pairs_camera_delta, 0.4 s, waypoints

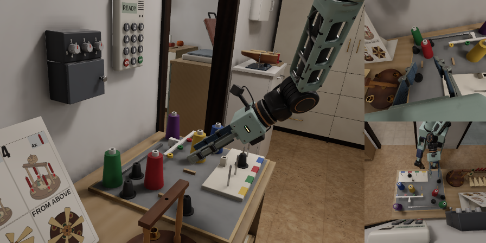R 44 77 777, -76 49 42, 29 -32 90, 56. Base. Camera 499, 8 -93 -35

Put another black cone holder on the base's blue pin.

position x=-3 y=+79 z=-41 rotation rx=+0.9 ry=-0.6 rz=+3.8
